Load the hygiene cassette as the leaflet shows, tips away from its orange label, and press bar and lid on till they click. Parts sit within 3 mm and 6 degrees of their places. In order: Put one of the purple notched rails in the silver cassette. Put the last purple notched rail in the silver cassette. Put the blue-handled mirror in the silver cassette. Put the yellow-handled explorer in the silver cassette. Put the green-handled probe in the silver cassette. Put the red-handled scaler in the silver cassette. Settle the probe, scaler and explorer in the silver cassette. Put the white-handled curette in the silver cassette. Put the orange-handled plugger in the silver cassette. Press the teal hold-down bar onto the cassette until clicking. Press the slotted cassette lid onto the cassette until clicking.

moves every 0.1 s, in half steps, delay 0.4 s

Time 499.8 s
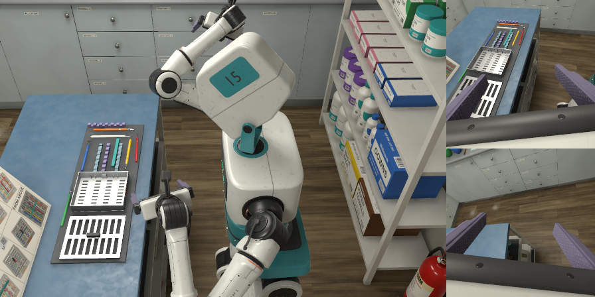C544 R494719629472566569591542497128e461707540 L457755474472557577593497536128e490773373

hold
B500500498
B500500492
B500500485
B500500477
R501500501 B500500469
B500500462
L500500503 B500500456
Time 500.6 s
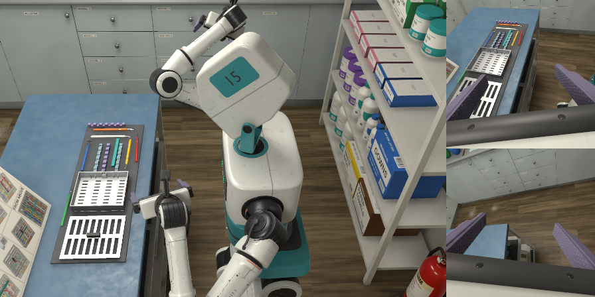C544 R496719630473566570591542496128e461707541 L456755475473557578594497534128e489773374

B500500450
B500500444
R503500500 B500500438
B500500433
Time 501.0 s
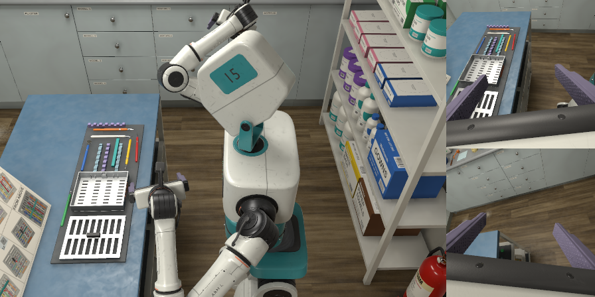C544 R511719634480566572590542486128e466707548 L455755484481557580597497525128e478773379

B500500429
B500500426
B500500423
B500500420
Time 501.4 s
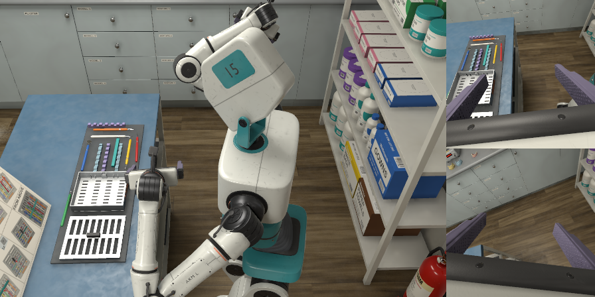C544 R537719637493566574586542471128e477707560 L455755500496557582600497507128e459773392

B500500419
B500500418
B500500418
B500500419
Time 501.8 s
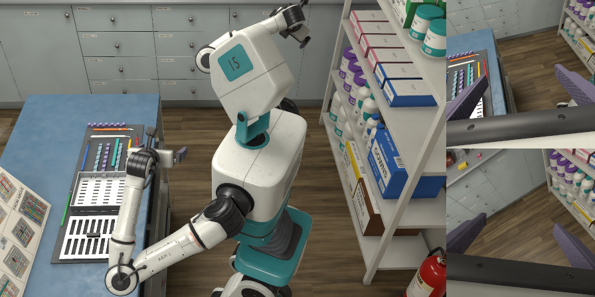C544 R570719635510566574577542452128e494706573 L459755520515557581599497484128e439773413

B500500420
B500500422
B500500425
B500500429
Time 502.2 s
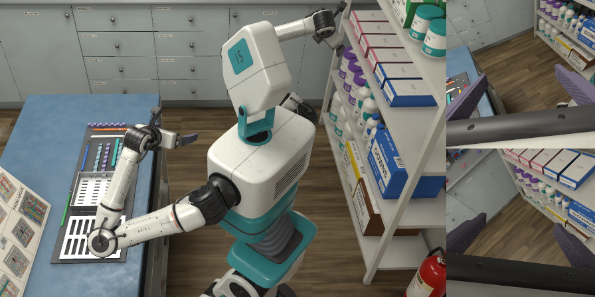C544 R605719623529566569562542434128e516706583 L469755540535557574591497459128e422773442

B500500433
B500500437
B500500443
B500500449
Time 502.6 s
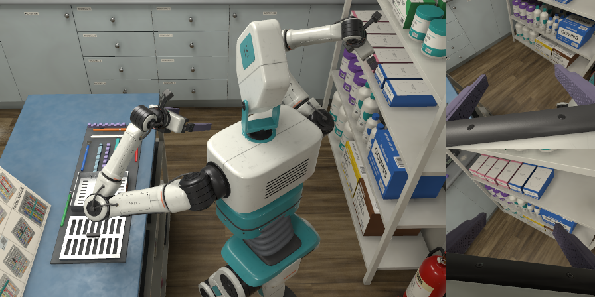C544 R634719605544566560545542421128e538706587 L482755556552557564579497439128e414773472

B500500455
R499500501 B500500461
B500500468
B500500476
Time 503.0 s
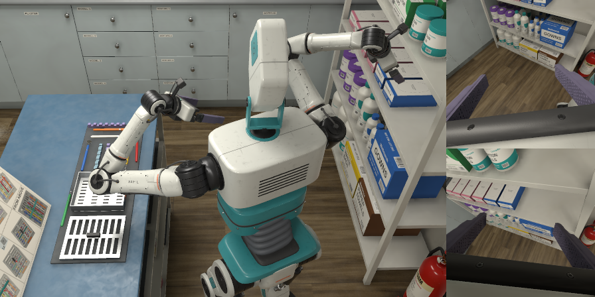C544 R655719584555566550528542414128e560706585 L497755567564557552565497424128e412773503

L499500499 B500500483
R499500501 B500500491
B503500497
B513500500
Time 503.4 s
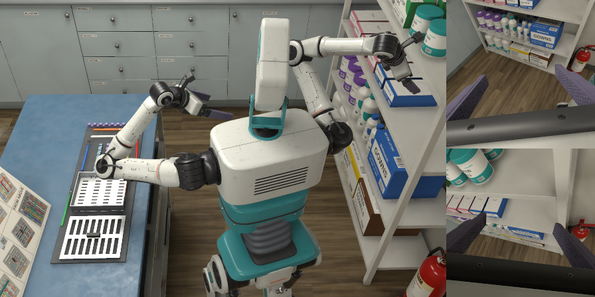C544 R663719573560566545519542411128e568707584 L504755571568557546558497418128e414773514

B527500501
L497502506 B541500501
B551500501
B557500501
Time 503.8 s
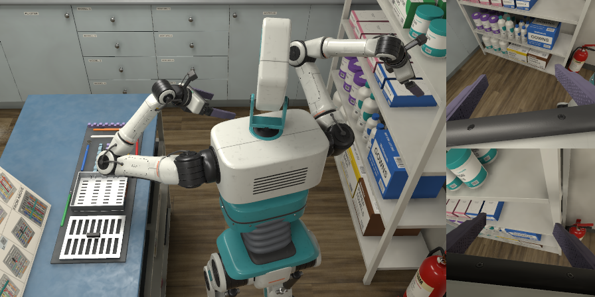C544 R665719570561566543517542411128e570707583 L505755572569557544556497417128e414773518

B558500501
B554500501
B545500501
B533500501
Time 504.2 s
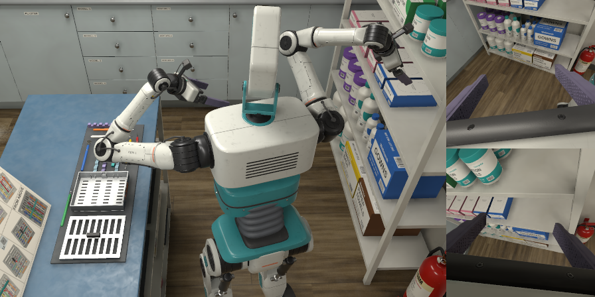C544 R659719589561566543518542411128e565707599 L499755591569557545556497417128e409773533

B519500500
B506500501
B500500506
B499500514
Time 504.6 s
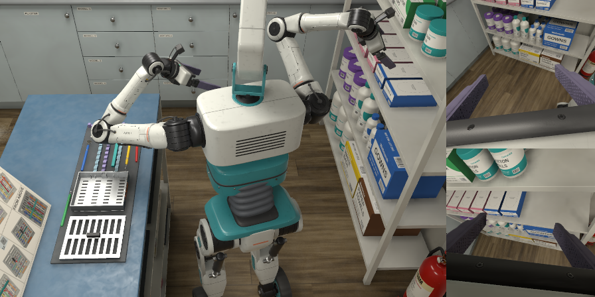C544 R652719613561566543518542411128e557707625 L492756614569557545556496417128e401773558

B499500522
R497500503 B500500529
B501500537
R499500501 B501500544
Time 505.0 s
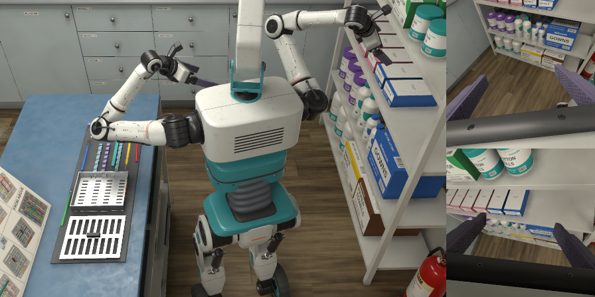C544 R650719616560566545520542411128e555707627 L490755614568557546558497418128e401773557

B500500551
L499500499 B500500557
B500500562
B500500567
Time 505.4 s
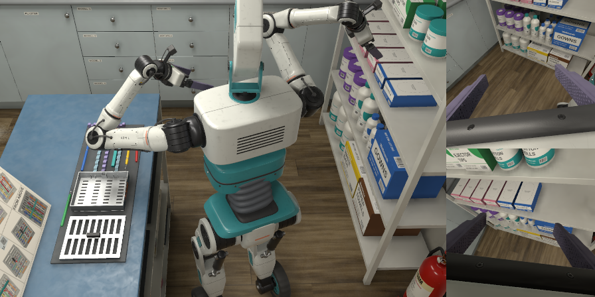C544 R640719630555566551529542414128e544707629 L482755609563557553567497425128e399773543

R499500501 B500500571
B500500575
B500500578
B500500580
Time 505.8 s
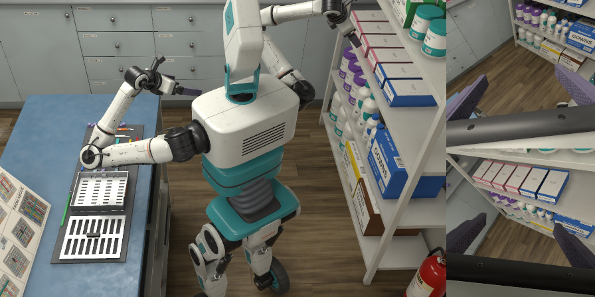C544 R623719646546566559543542420128e532707630 L470755601553557563578497437128e399773525

B500500581
B500500581
B500500581
B500500580
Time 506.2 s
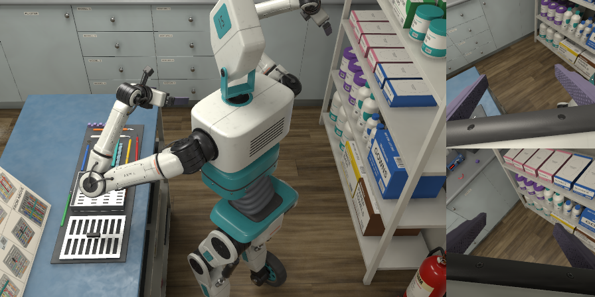C544 R595719665531566568560542432128e510708628 L457755585537557574590497457128e405773495

B500500578
B500500575
L500500500 B500500572
B500500568
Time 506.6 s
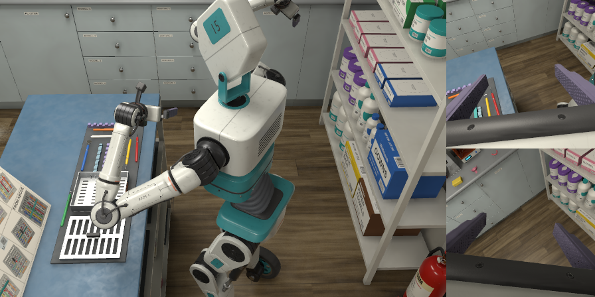C544 R560719677513566574575542449128e487708621 L447755565517557581598497481128e419773466

B500500563
B500500557
B500500551
B500500544
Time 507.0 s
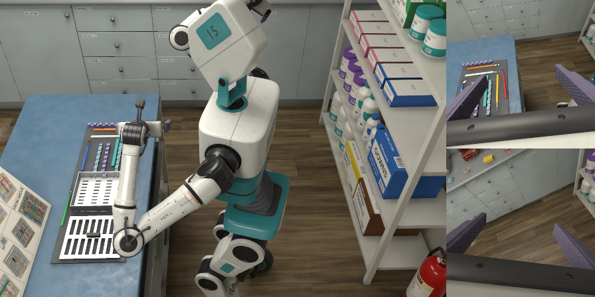C544 R527719681496566575585542467128e469708609 L442755546499557582600497504128e438773442

B500500537
R503500500 B500500530
B500500522
L500500503 B500500514
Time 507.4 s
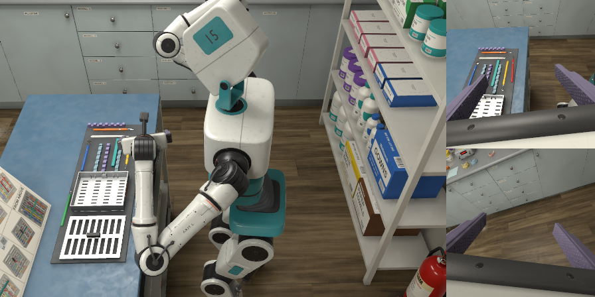C544 R503719678483566573589542482128e457708597 L442755531485557581598497521128e457773427

R501500501 B500500507
hold
hold
hold
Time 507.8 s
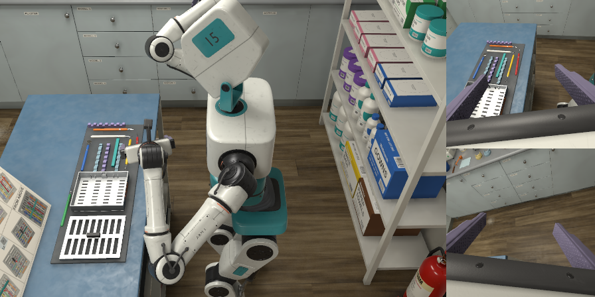C544 R491719676477566571590542490128e451707589 L442755523478557579596497529128e467773421

hold
R527504488496514496460
R559510475489528491460
R585514464485540487460
R603516458482550484500
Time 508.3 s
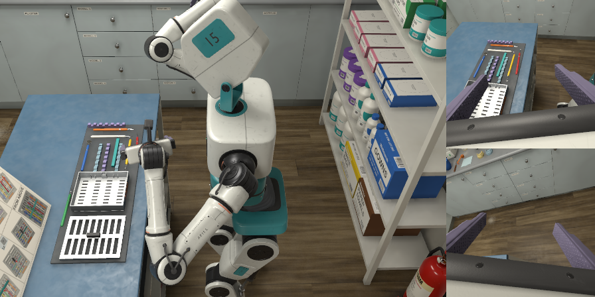C544 R491719675477566571590542491128e451707589 L443755523478557579596497529128e468773420

R610516454479556484460
R612516450478556482460
R605512442479558481460
R595506435482558481460
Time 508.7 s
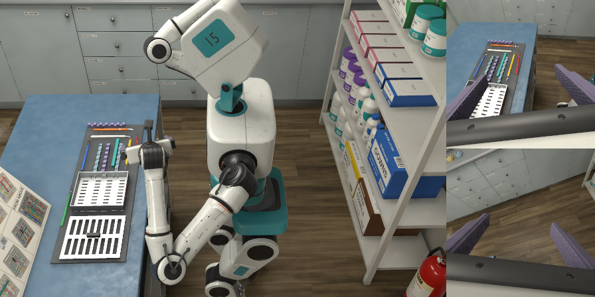C544 R505722669498573568588534466105e449709591 L443755523478557579596497529128e468773420

R582496423485558481500
R569488410485558481500
R553478398486560480500e498538562
R539470389488560478500
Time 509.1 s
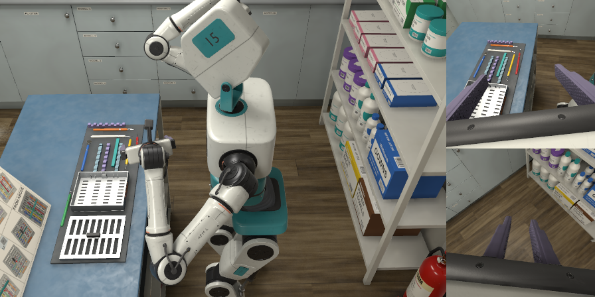C544 R528724657534580549568516428025e447713602 L443755523478557579596497529128e468773420

R523466385488560478500
R509464381491558478500
R494466382492558480500
R480466382494558479500
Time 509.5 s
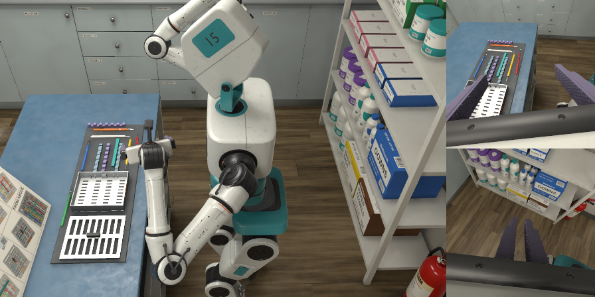C544 R542721636561577520532500405015e447720614 L443755523477557579596497529128e468773420

R464468386495558480500
R452470391498556480500
R441472396498554480500
R432476402499552482500
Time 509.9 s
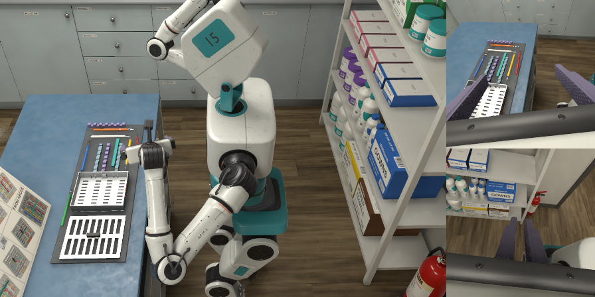C544 R542714611573567487488493401015e447727625 L443755523477557579596497529128e468773420

R422482408501552483500
R413488414501552483500
R408496422502552482500
R402502431503550483500
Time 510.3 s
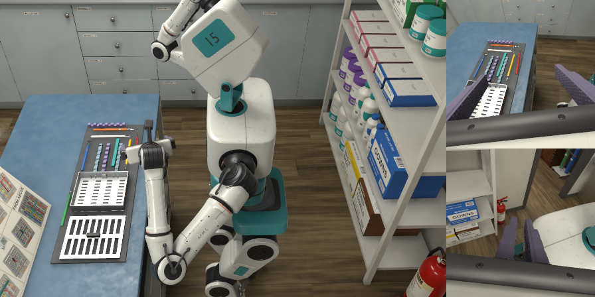C544 R529707585570554453445498417015e451736635 L443755523477557579596497529128e468773420

R397508437505548485500
R393512444505548485500
R390518453505548485500
R388524460506546486500
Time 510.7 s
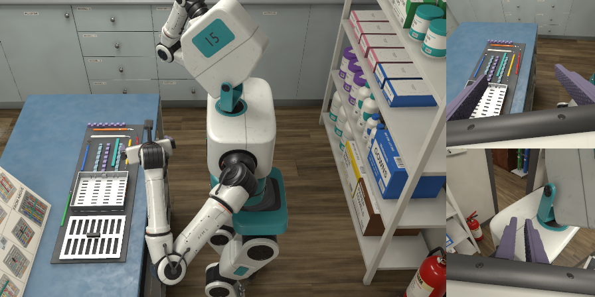C544 R509706568554547431419509443015e455741643 L443755523477557579596497529128e468773420

R388530468506546486500
R389534475507546487500
R389542484507544487500
R390548491507542487500
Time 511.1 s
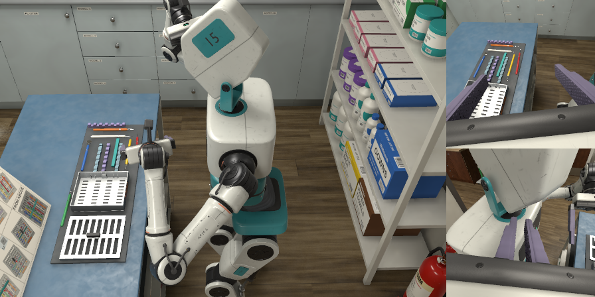C544 R485710557533546418406522474015e459745648 L443755523477557579596497529128e468773420

R392554500510542488500
R394556507512542489500
R396558512510540490500
R400564517512540492500
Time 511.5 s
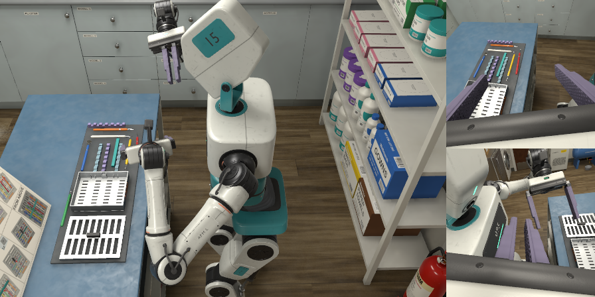C544 R463717553513548413405531503015e463747652 L443755523477557579596497529128e468773420

R403568525513540490500
R409570531513538490500
R415574538514538492500
R421576544516536493500
